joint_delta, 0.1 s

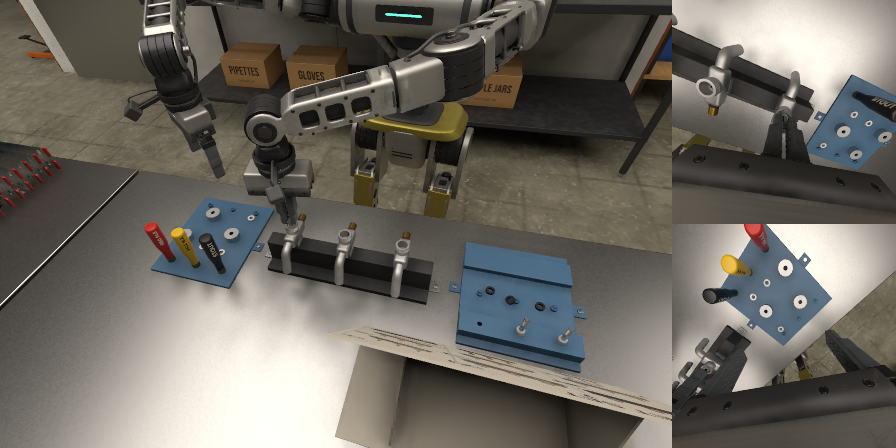R joints 118 56 -122 98 -75 80 -115, 454 -303 1056, 0 0 -100, -47 -88 0, 110. L joints 93 -12 -102 50 -80 82 -103, 496 -96 995, 0 0 -100, 29 -96 0, 7. Torso joints 478. Base. Camera 896 223 1498, -60 -33 -73, -40 91 -8

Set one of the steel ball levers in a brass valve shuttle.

L493500496499496493500493 B500500500
